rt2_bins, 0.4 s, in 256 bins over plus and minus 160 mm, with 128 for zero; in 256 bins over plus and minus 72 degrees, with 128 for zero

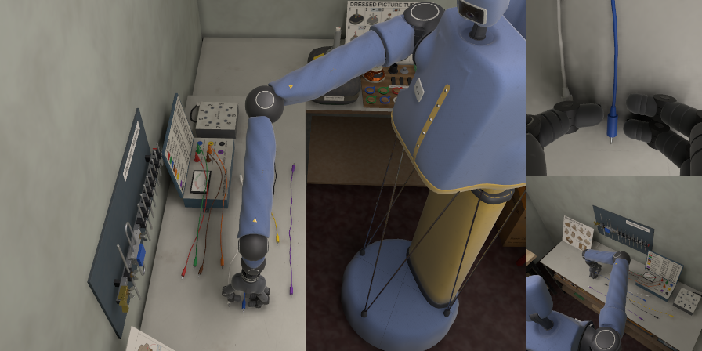R 785 206 805, 14 -4 -99, -95 29 -15, 22, tips 0 -23 159, 15 22 160, -15 21 160. Base. Camera 898 1048 2503, -14 -62 -77, -97 24 -2

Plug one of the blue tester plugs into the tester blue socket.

0 128 128 127 128 128 128 235 128 132 128 128 123 128 128 124 128 128 128 128
